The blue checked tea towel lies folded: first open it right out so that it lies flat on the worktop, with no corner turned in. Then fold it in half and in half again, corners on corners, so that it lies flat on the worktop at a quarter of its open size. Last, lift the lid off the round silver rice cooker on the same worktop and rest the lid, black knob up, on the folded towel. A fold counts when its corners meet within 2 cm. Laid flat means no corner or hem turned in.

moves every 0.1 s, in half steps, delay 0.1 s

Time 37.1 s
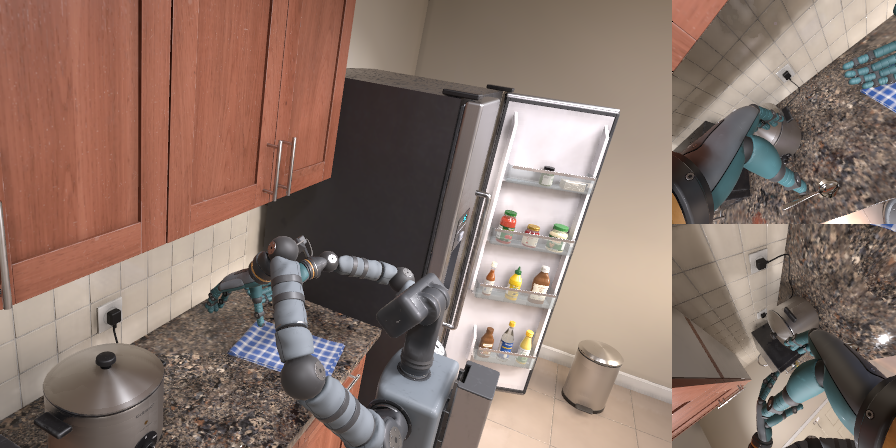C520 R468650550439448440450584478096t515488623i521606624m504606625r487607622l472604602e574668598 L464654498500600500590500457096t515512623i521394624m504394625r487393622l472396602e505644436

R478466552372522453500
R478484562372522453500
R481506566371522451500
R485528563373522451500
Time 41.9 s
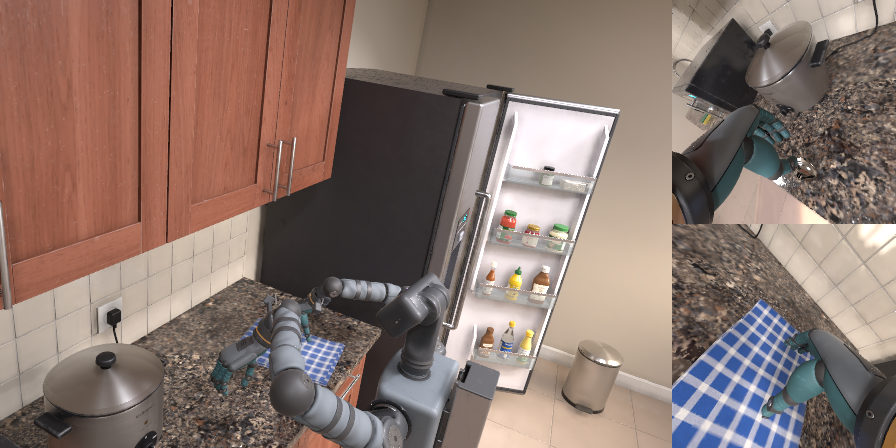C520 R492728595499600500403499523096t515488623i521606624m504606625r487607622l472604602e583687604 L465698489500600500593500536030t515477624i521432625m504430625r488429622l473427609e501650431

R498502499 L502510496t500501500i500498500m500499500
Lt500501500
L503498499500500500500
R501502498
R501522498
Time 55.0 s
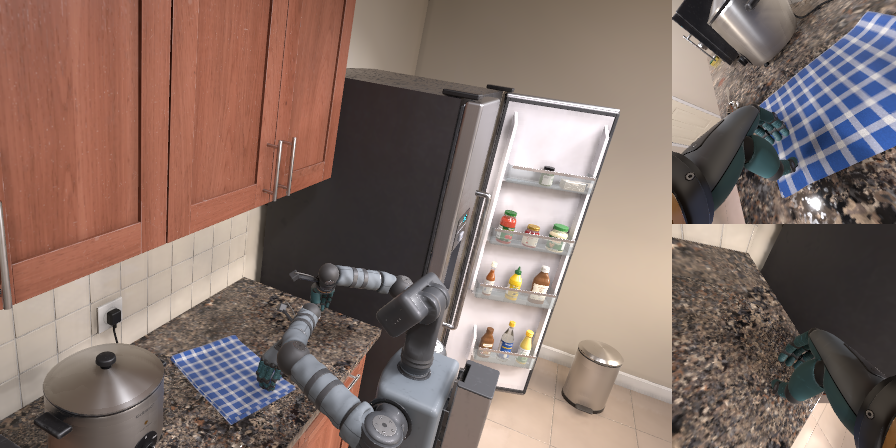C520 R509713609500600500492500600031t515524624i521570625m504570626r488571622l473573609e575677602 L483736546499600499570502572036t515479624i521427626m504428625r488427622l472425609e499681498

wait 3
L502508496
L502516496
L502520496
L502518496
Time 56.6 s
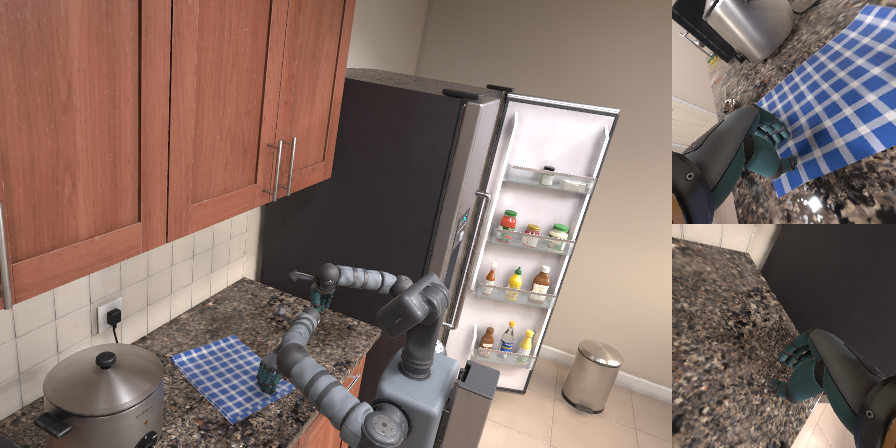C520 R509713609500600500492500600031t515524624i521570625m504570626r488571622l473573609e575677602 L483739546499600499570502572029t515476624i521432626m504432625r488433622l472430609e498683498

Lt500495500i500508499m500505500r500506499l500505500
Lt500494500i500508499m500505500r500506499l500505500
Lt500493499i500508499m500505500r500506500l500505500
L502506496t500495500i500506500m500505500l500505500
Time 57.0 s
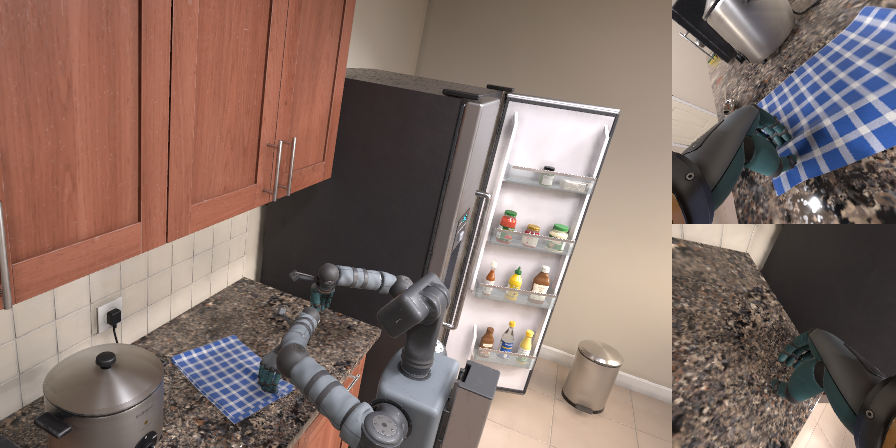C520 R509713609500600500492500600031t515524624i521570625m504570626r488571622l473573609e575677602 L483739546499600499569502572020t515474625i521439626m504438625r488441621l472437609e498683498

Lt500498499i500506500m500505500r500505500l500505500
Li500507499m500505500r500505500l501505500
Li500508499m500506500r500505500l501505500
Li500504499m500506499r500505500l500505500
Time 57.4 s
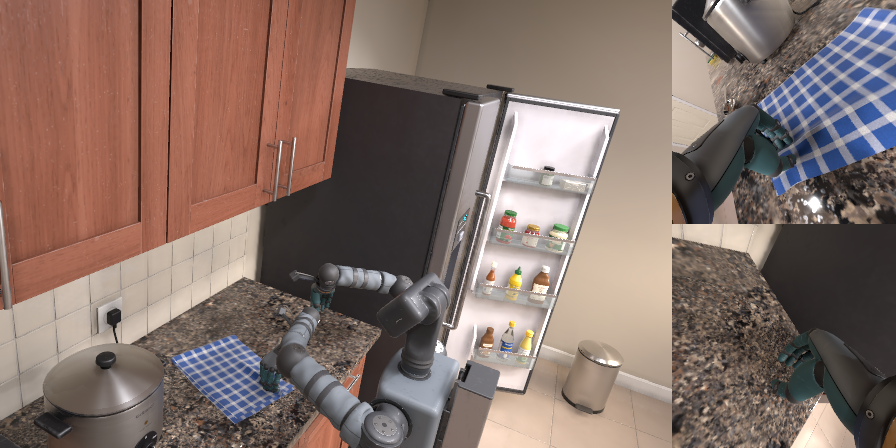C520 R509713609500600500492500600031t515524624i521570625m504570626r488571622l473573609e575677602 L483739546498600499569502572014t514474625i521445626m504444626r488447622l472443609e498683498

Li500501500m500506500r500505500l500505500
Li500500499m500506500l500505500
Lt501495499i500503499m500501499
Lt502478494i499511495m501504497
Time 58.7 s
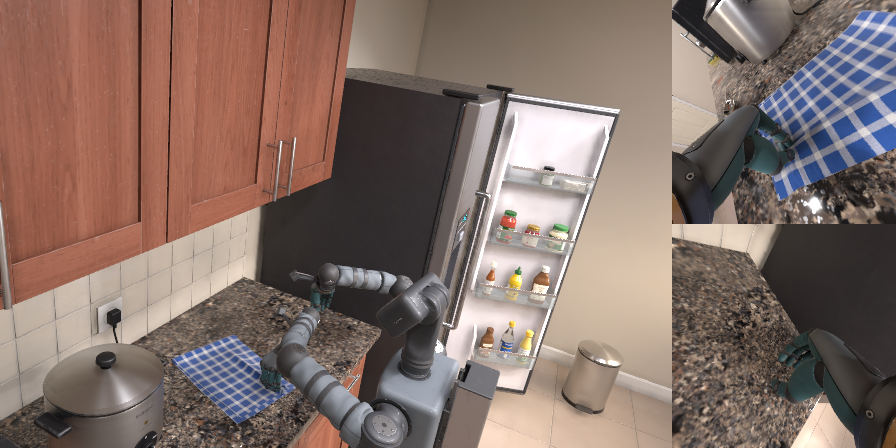C520 R509713609500600500492500600031t515524624i521570625m504570626r488571622l473573609e575677602 L483739546498600499569502572001t515467624i521451625m507451625r487451622l472451609e499683498

hold
Lm499512494
hold
Lt505461480
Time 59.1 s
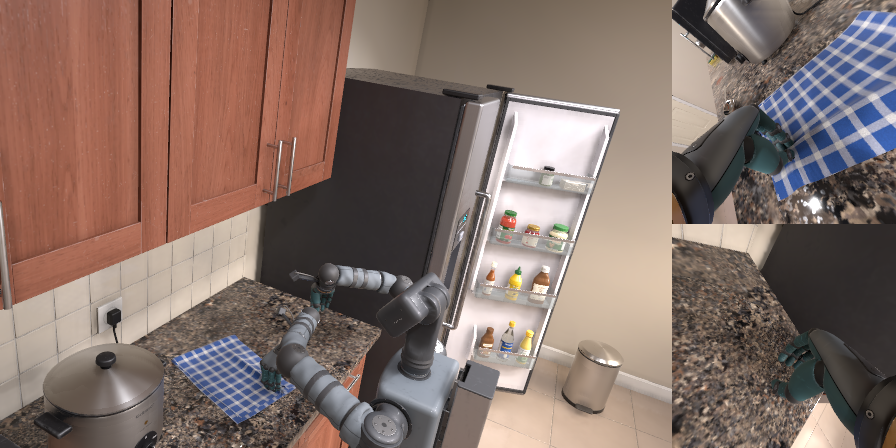C520 R509713609500600500492500600031t515524624i521570625m504570626r488571622l473573609e575677602 L483739546498600499569502572001t515467624i521451625m503451625r487451622l472451609e499683498

hold
hold
L503500497
L503490497
L503476497m503512493
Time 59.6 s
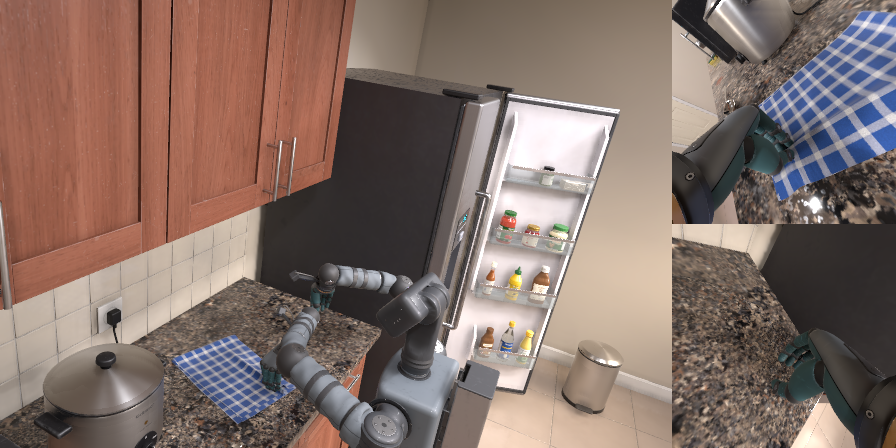C520 R509713609500600500492500600031t515524624i521570625m504570626r488571622l473573609e575677602 L483739546499600499570502572000t515466624i521450625m502451625r487451622l472451609e499683498

L502464496
L502456496m503513493e508474501
L502452496t505461480e513464501
L502464496e512472503
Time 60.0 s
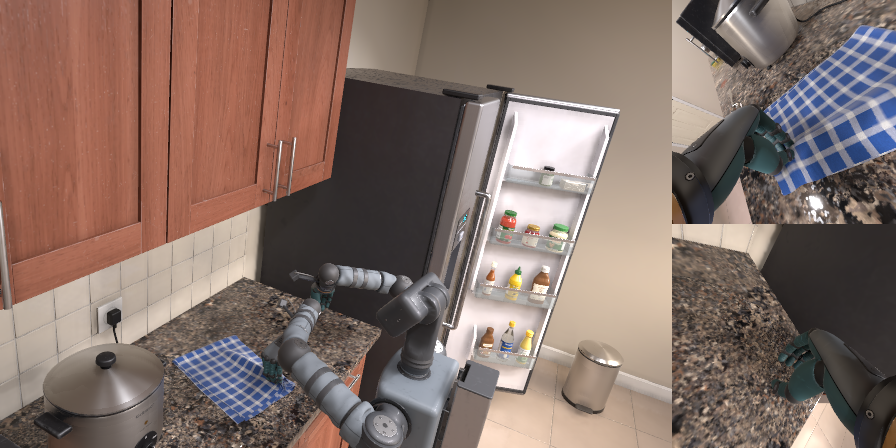C520 R509713609500600500492500600031t515524624i521570625m504570626r488571622l473573609e575677602 L483729546499600499569502572000t515466624i521450625m503451626r487451622l472451609e500677498

L503484497
hold
hold
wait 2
R501500492500504500500 L490480487499512502500
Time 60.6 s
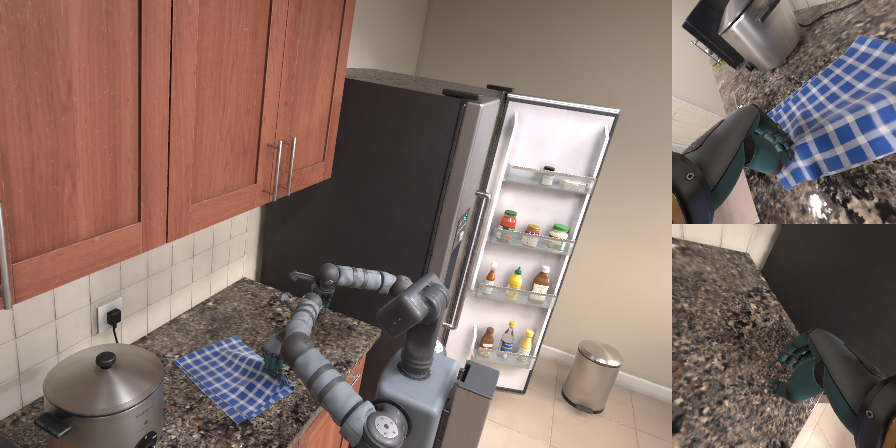C520 R509713609500600500492500600031t515524624i521570625m504570626r488571622l473573609e575677602 L483727546499600499570502572000t515466624i521450625m503451626r487452622l472451609e500675498

R503502488500508500500e491492496 L479458478498524504500
R502504486500508500500e492486494 L476450475498528504500
R502502486500508500500 L478452474497528503500
R501502487500510500500 L478452476497528503500
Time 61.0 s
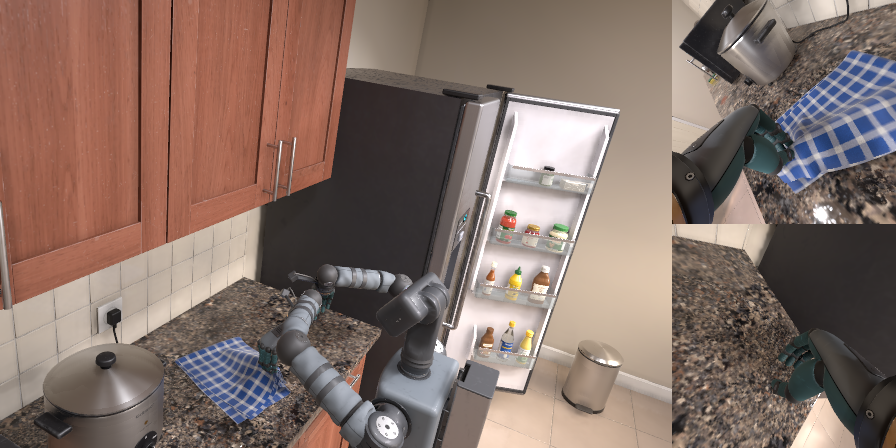C520 R509714608500600500497500600031t515524624i521570625m504570626r488571622l473573609e574675601 L479719542496600498581504559000t515466624i521450625m503452626r487452622l472451609e497668490

R500504489500510500500e487492495 L477452477498528504500e493462460
R501504487500508500500e490488494 L476452475498528504500i497524487e502450458
R502502486502508501500e490488494 L477454473498528506500e508448454
R500504480502510501500e484490491 L476456470498528506500e503462451
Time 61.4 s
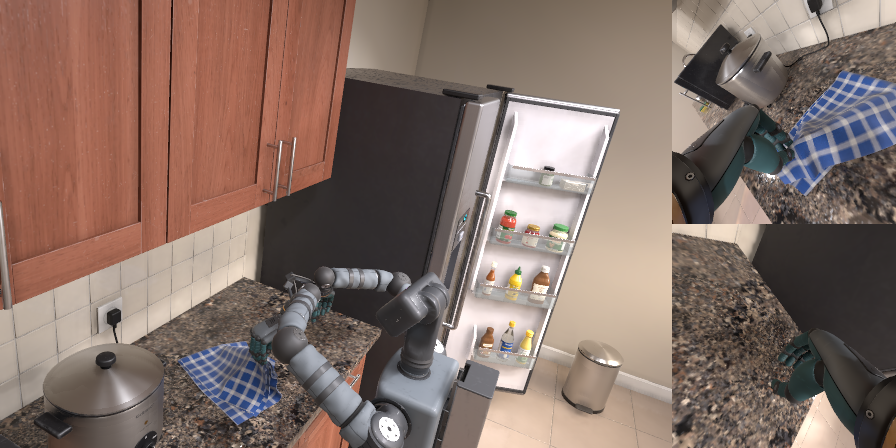C520 R509715605500600500504500600031t515524624i521570625m504570626r488571622l473573609e572673600 L473709537493600497591508540000t515466624i521450625m503452626r487452622l472451609e497658480

R494504472500510500500e479486489 L474456470500528506500
R486508451500510500500e463478480 L470458468500528506500
R480508429500512500500e450466468 L469460465501528509500
R474510411500512500500e437458454 L470460464501528509500
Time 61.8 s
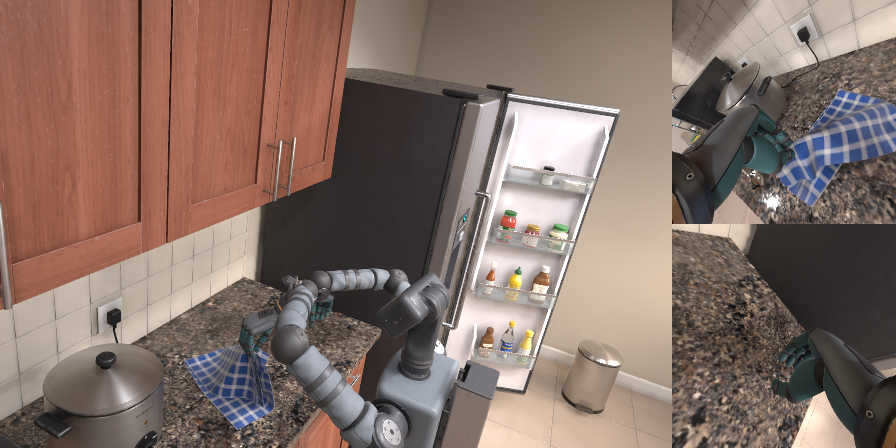C520 R507716599500600500511500599031t515524624i521570625m504570626r488571622l473573609e568670597 L467700532488599498597512522000t516466624i521450625m503452626r487452622l472451609e496654470

R469512403500514500500e430452438 L472458462501528509500
R468512400500514500500e425462430 L472460464501528509500
R468512400500514500500e426482432 L472460464499526508500
R469512403500514500500 L471460466499526508500e491514444
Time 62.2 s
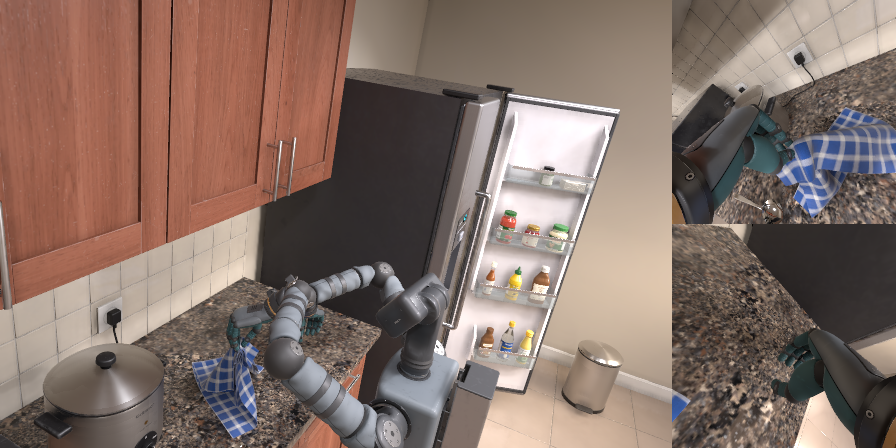C520 R499719576500600501523499597031t515524624i521570625m504570626r488571622l473573609e549660581 L459691524481598502598519498000t516466624i521450625m503452626r487452622l472451609e494652453

R469514403500514500500 L469460465501528509500
R470514405500512500500 L471462460501528509500
R472516410500512500500 L474460452501526509500
R475518425500508500500 L477462445501520509500
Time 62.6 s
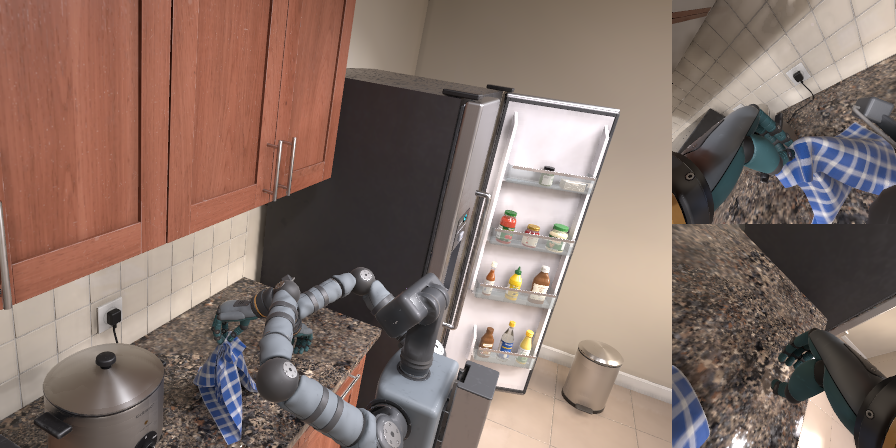C520 R493722558501600502532498595031t515524624i521570625m504570626r488571622l473573609e538661570 L453683517476597506595524480000t516466624i521450625m503452626r487452622l472451609e493655443

R478520439 L478464439502514510500
R481520451 L481466431504512510500
R486520462499500502500e474532468 L485468433504510510500e517522438
R492514477e483526484 L492480458501506507500
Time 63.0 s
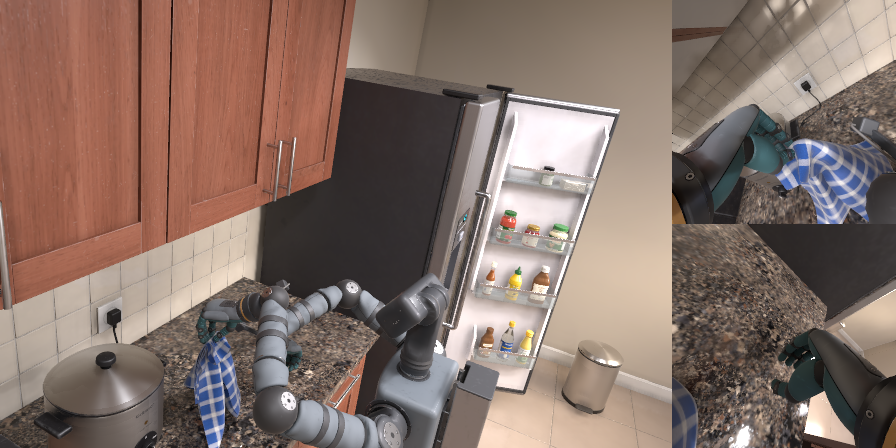C520 R487726543501600502535498594031t515524624i521570625m504570626r488571622l473573609e530666558 L447675503470595511590532469000t516466624i521450625m503452626r487452622l472451609e495660428

Re493512495
hold
hold
hold
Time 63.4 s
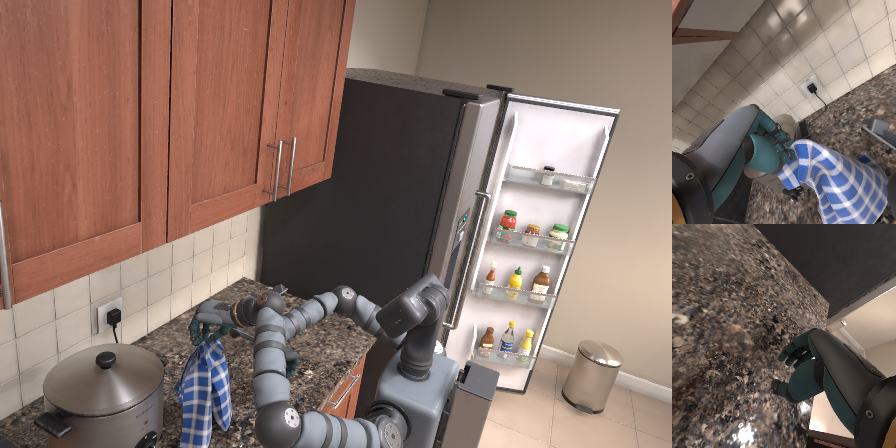C520 R486728541501600502535498594031t515524624i521570625m504570626r488571622l473573609e528669556 L445673498468594512588534467000t516466624i521450625m503452626r487452622l472451609e497661423

hold
hold
R506498502 L506498502
hold
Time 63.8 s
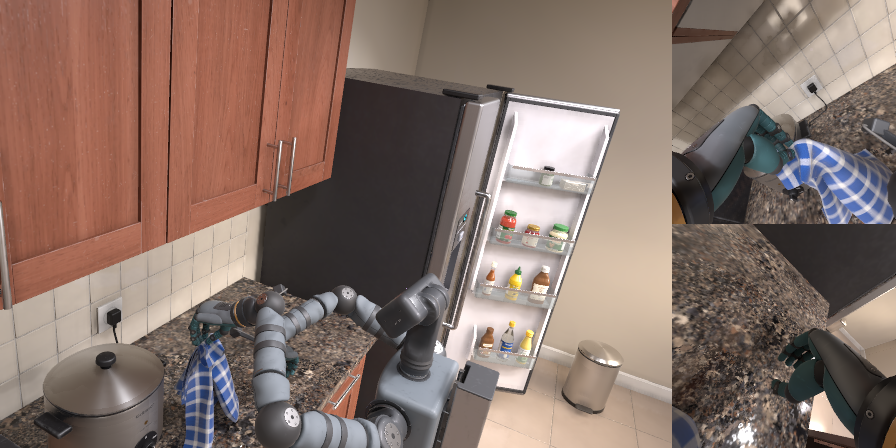C520 R486728540501600502535498594031t515524624i521570625m504570626r488571622l473573609e528669556 L445673498468594512588534467000t516466624i521450625m503452626r487452622l472451609e497661423

hold
hold
R502500501
hold
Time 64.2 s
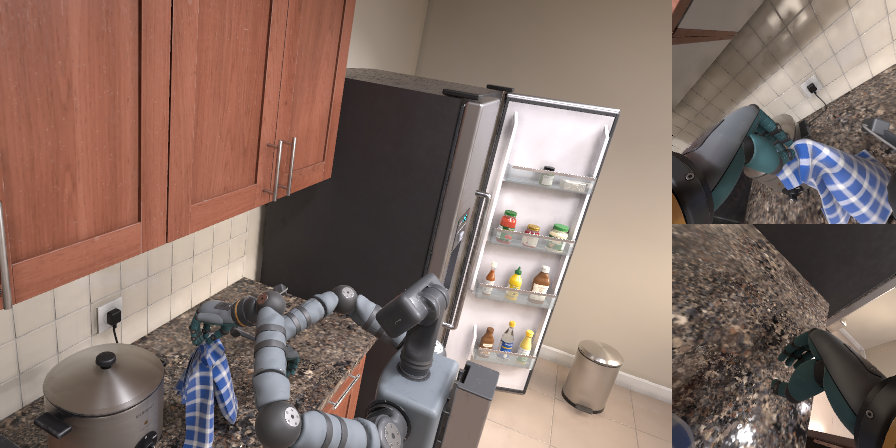C520 R486728540501600502535498594031t515524624i521570625m504570626r488571622l473573609e528669556 L445673498468594512588534467000t516466624i521450625m503452626r487452622l472451609e497661423

hold
hold
hold
hold
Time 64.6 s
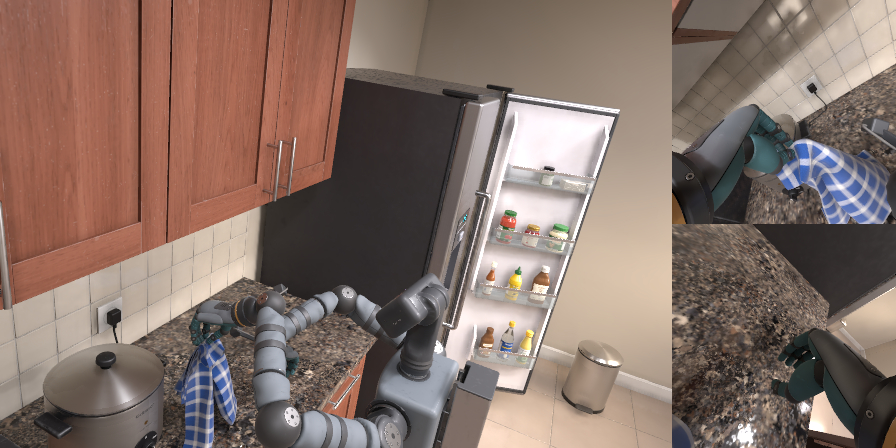C520 R486728540501600502535498594031t515524624i521570625m504570626r488571622l473573609e528669556 L445673498468594512588534467000t516466624i521450625m503452626r487452622l472451609e497661423

hold
hold
hold
hold
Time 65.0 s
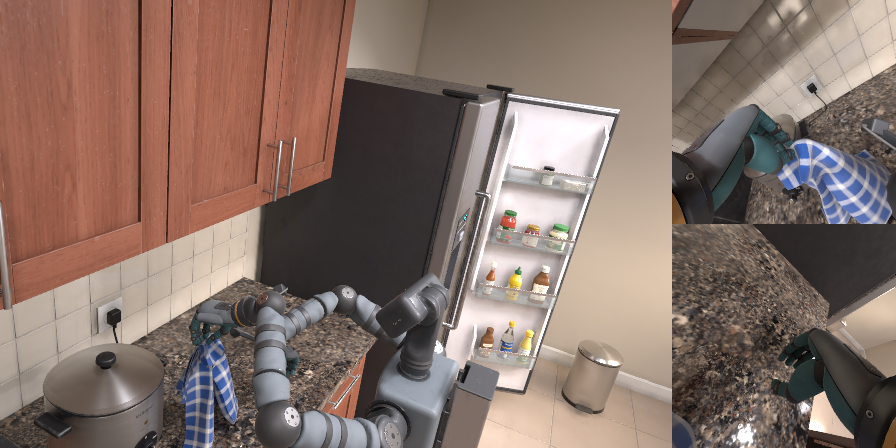C520 R486728540501600502535498594031t515524624i521570625m504570626r488571622l473573609e528669556 L445673498468594512588534467000t516466624i521450625m503452626r487452622l472451609e497661423

hold
hold
hold
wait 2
R515490537500484500500e522470526
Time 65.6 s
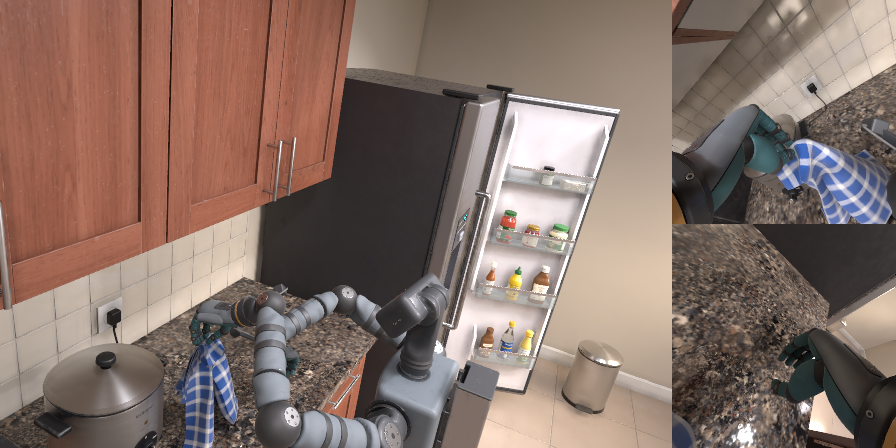C520 R486728540501600502535498594031t515524624i521570625m504570626r488571622l473573609e528669556 L445673498468594512588534467000t516466624i521450625m503452626r487452622l472451609e497661423

R524480573498470499500e549442553
R528476588497464501500e560448568
R528476583497464501500e561470573
R524480573500464500500e557484565 L502498501
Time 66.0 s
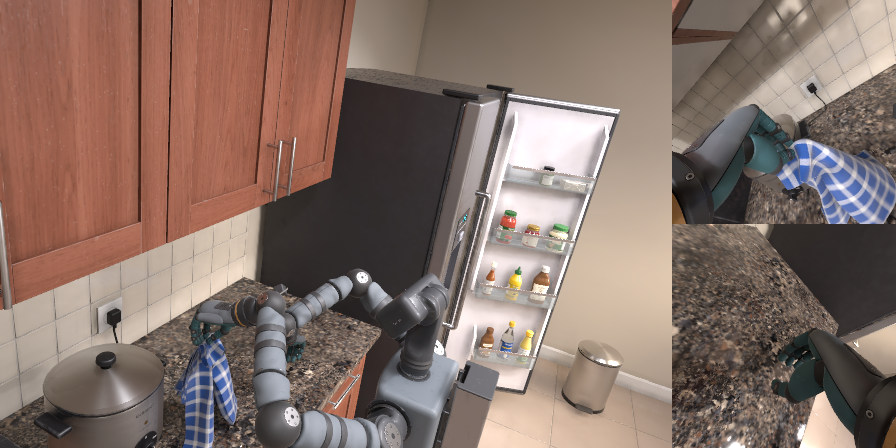C520 R491723557500600500510500599031t515524624i521570625m504570626r488571622l473573609e541658571 L445673498468594512588534467000t516466624i521450625m503452626r487452622l472451609e497661423

R520484560502466501500
R515484547502466501500
R511486537504464502500
R510490532504464502500
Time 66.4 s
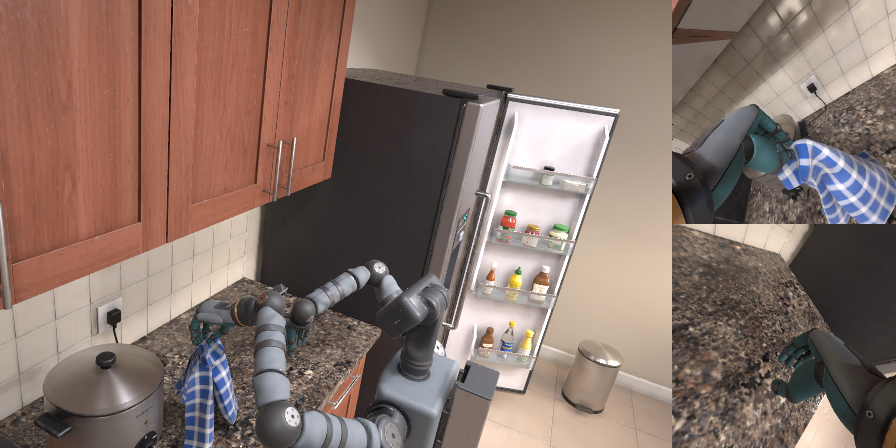C520 R494720569499600502483498599031t515524624i521570625m504570626r488571622l473573609e552657581 L445673498468594512588534467000t516466624i521450625m503452626r487452622l472451609e497661423

R510490532504466502500
R508490532506466502500
R508490532506464502500
R508490532504464502500
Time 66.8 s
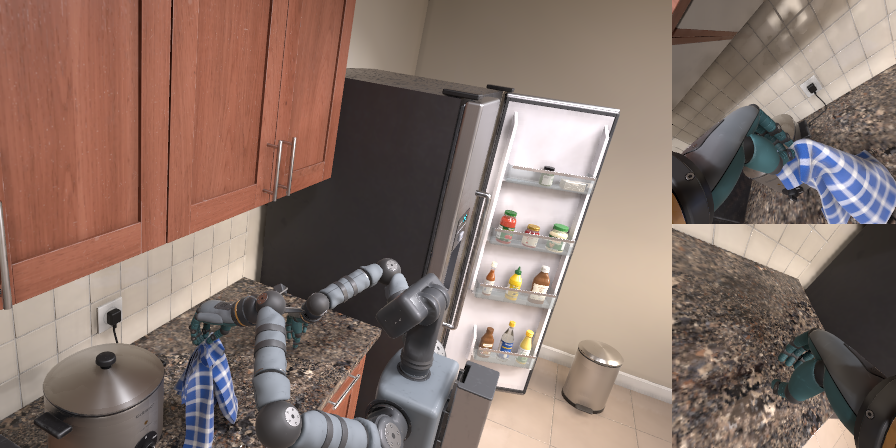C520 R495718575497600504460495592031t515524624i521570625m504570626r488571622l473573609e560658587 L445673498468594512588534467000t516466624i521450625m503452626r487452622l472451609e497661423

R510490532504466502500
R509490530504466502500
R508490527504464502500
R507490520503464503500
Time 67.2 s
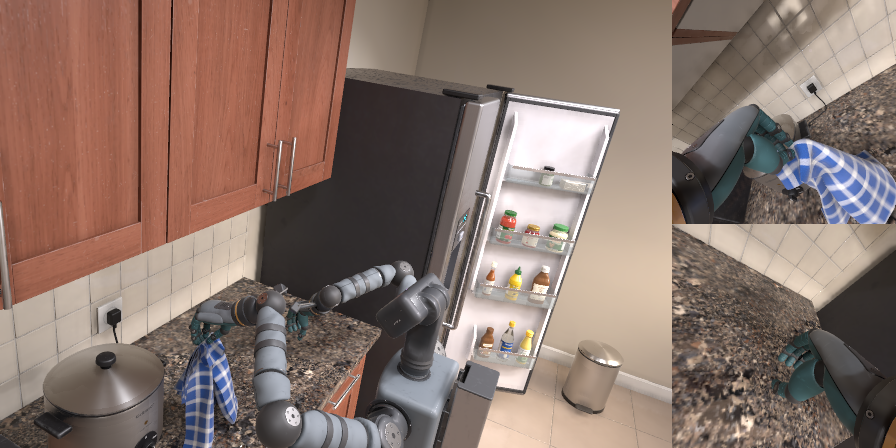C520 R497716582495600506437492578031t515524624i521570625m504570626r488571622l473573609e571662594 L445673498468594512588534467000t516466624i521450625m503452626r487452622l472451609e497661423

R506492511502466505500
R505496504502466505500
R503498499502464505500
R502496496502464505500
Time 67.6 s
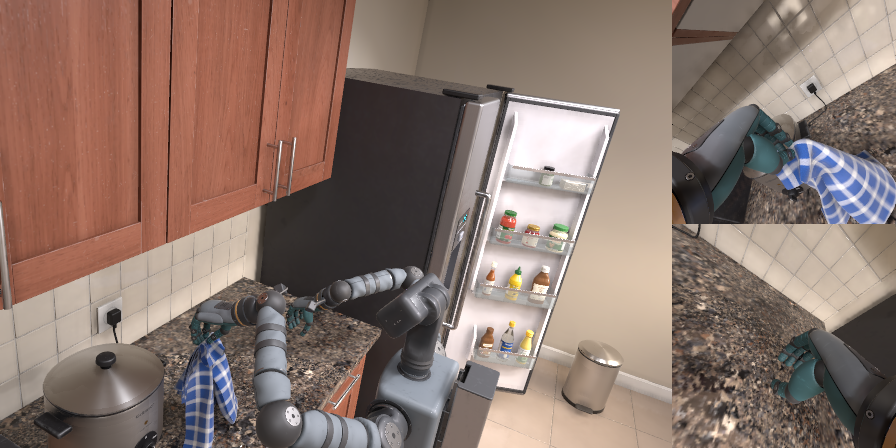C520 R497715584489599505417488555031t515524624i521570625m504570626r488571622l473573609e583669600 L445673498468594512588534467000t516466624i521450625m503452626r487452622l472451609e497661423

R502496496501466507500
R503496497501466507500
R503498497502464505500
R502498496502464505500
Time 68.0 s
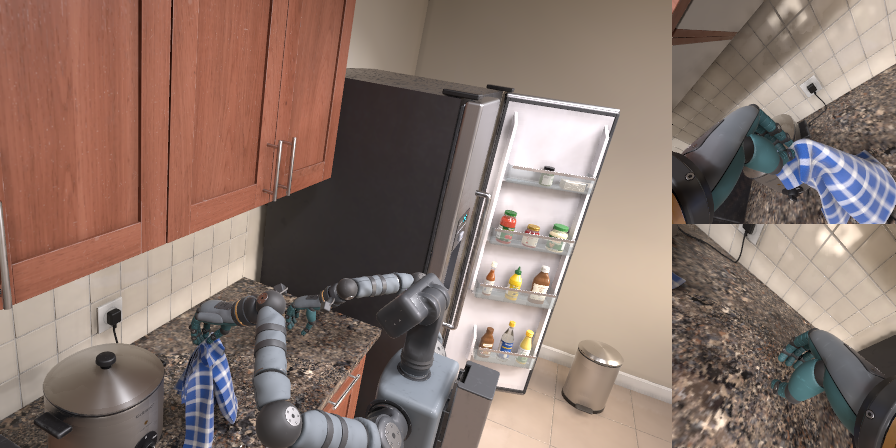C520 R497714583484599503406483530031t515524624i521570625m504570626r488571622l473573609e590674602 L445673499468594512588534467000t516466624i521450625m503452626r487452622l472451609e497661423

R501496498502466505500e520514504
R502496496501466507500
R503496497501464507500
R503498497502464505500
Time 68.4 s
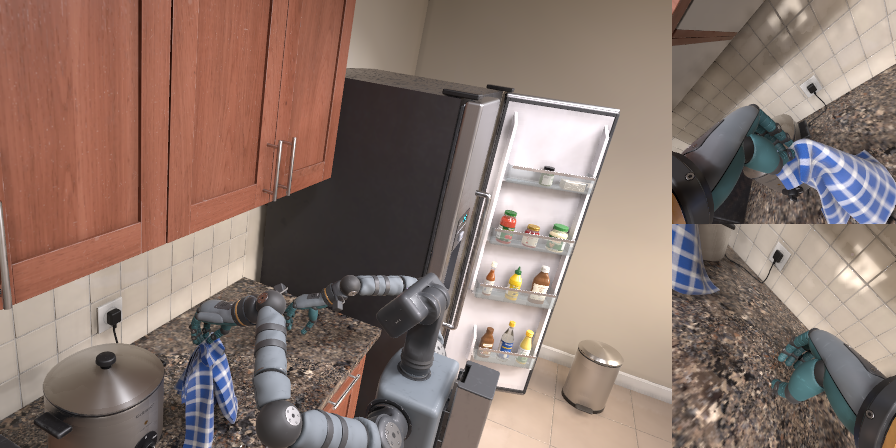C520 R497714583479598500402479508031t515524624i521570625m504570626r488571622l473573609e594677603 L445673499468594512588534467000t516466624i521450625m503452626r487452622l472451609e497661423

R501496498502464505500
R501496498502464505500
R502496496501468507500
R502498496500480504500
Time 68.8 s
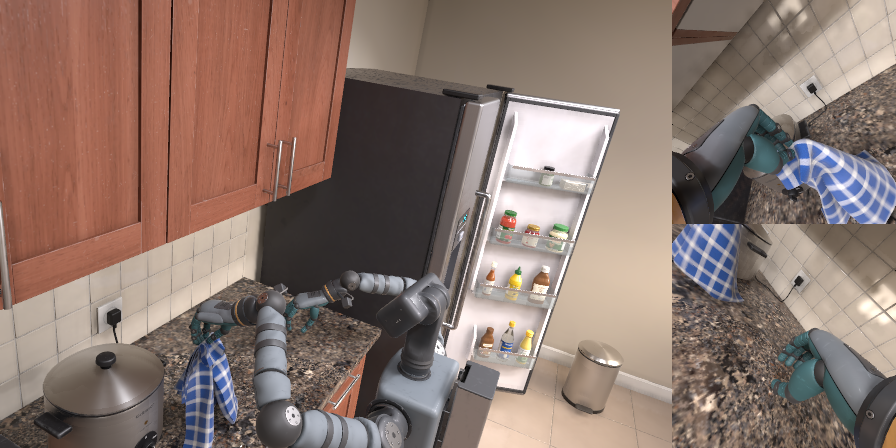C520 R496713583476597495405475481031t515524624i521570625m504570626r488571622l473573609e596680603 L445673499468594512588534467000t516466624i521450625m503452626r487452622l472451609e497661423

hold
hold
hold
R534500534500510506500 L508468518503500508500
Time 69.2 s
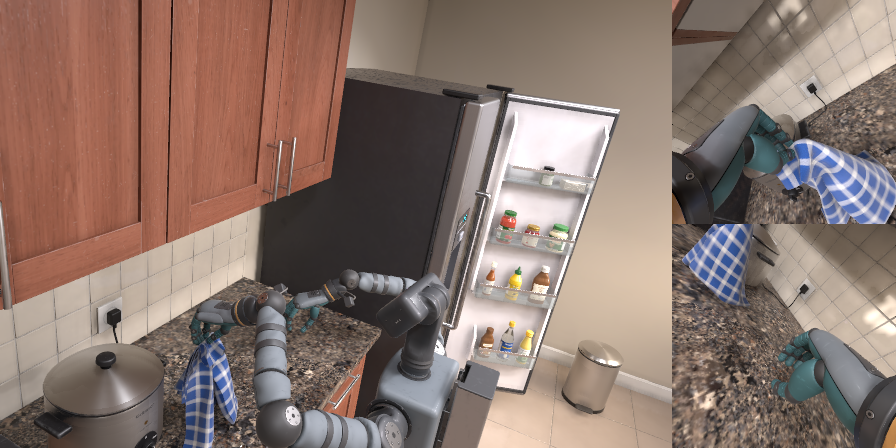C520 R496713582475597493406474476031t515524624i521570625m504570626r488571622l473573609e596681603 L445673499468594512588534467000t516466624i521450625m503452626r487452622l472451609e497661423

R565500568498520514500 L512440538506500516500
R578498582497522518500 L520434552506500518500
R577500580497522518500 L518444555506500518500
R576500577499522517500 L513460562505502513500
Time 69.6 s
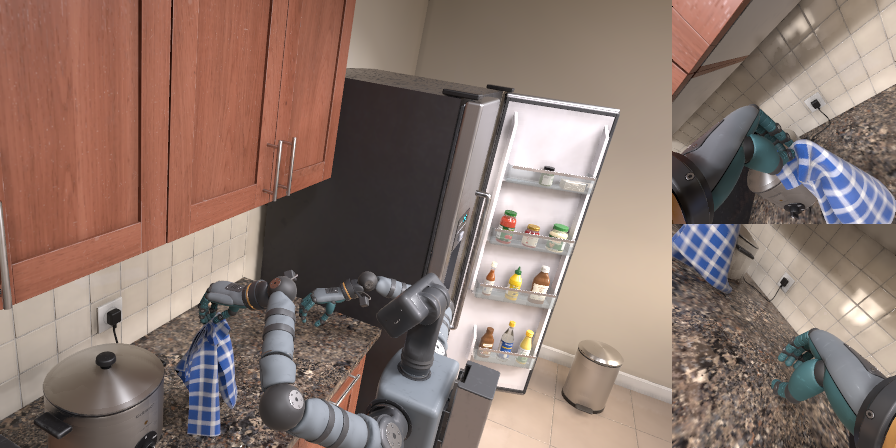C520 R511713599462592497408462492031t515524624i521570625m504570626r488571622l473573609e615694599 L448660509457589516583546469000t516466624i521450625m503452626r487452622l472451609e497655431

R576498573501520518500e566564460 L510476565503504508500e499474554
R580496568500518520500 L510488569502504505500e500478556
R577494560498514521500 L512490570504504506500e499484560
R549496538499508513500 L511492572504504506500e498488562
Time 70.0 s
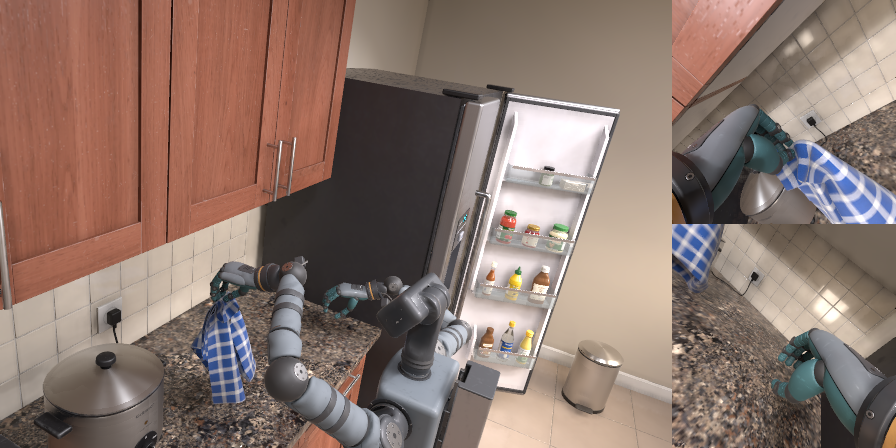C520 R526712613450587502413450503031t515524624i521570625m504570626r488571622l473573609e626705592 L450656523454587518580550468000t516466624i521450625m503452626r487452622l472451609e497651440

L511492572502504505500e502488564
L511494572502504505500
L512494570504504506500
R502498496 L514490571504504506500
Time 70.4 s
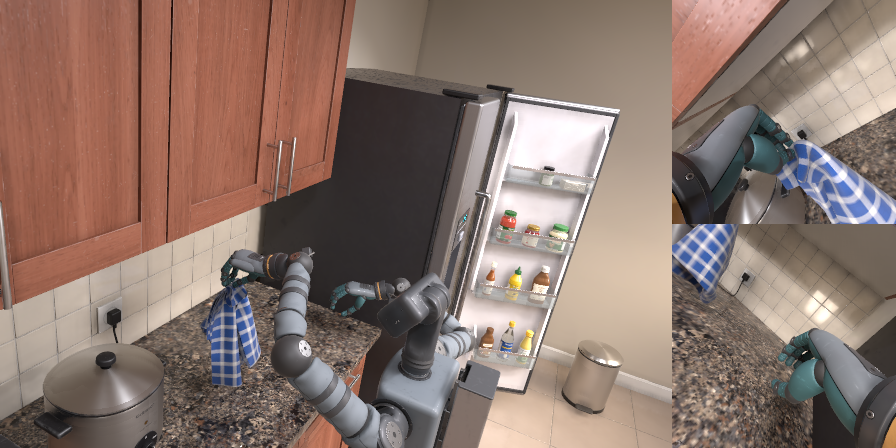C520 R529712617447585503415447505031t515524624i521570625m504570626r488571622l473573609e629709588 L452655540451585521578553466000t516466624i521450625m503452626r487452622l472451609e498648454

L514490571502504505500
L514492566502506505500
L515496563504506506500e517502557
L516498554503506503500e518502551
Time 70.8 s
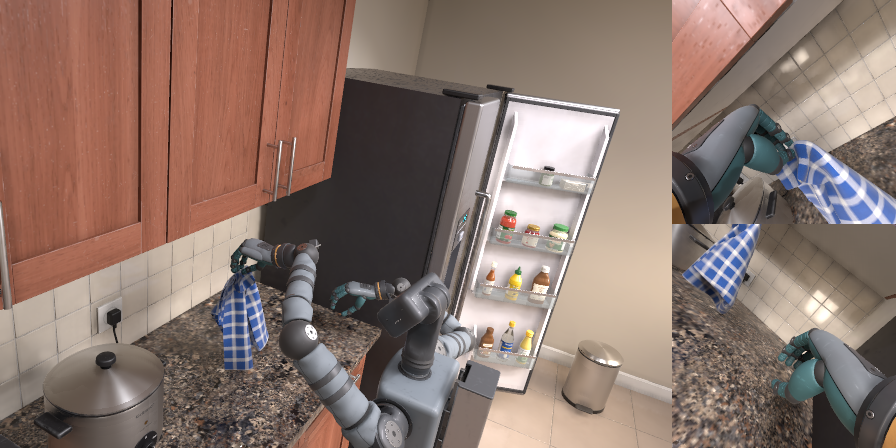C520 R530712617447585503415447505031t515524624i521570625m504570626r488571622l473573609e629709588 L455653558449582525574557464000t516466624i521450625m503452626r487452622l472451609e501648471

L519498547501506503500e515504547
L518500544501506503500e515508543
L518502544504508502500e515510541
L519502543504508502500
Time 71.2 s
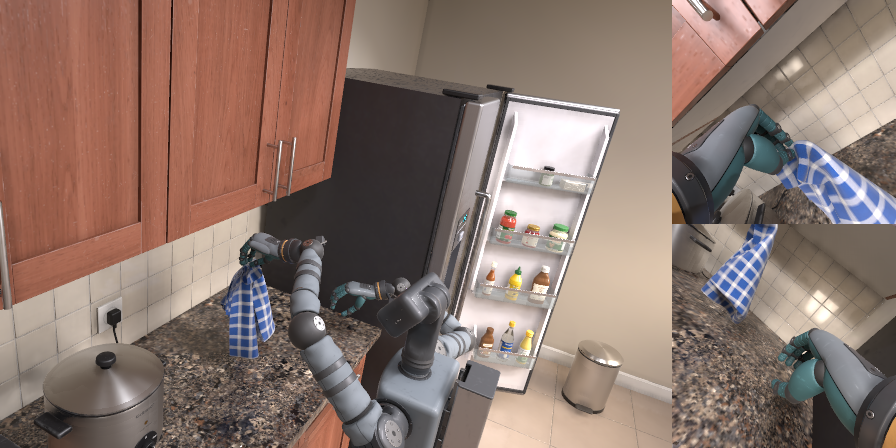C520 R529712617447585503415447505031t515524624i521570625m504570626r488571622l473573609e629709588 L458653568449581527572558461000t516466624i521450625m503452626r487452622l472451609e504648478

L519500543501506503500
L521500543501506503500
L521502543501508503500
L519502543501508503500
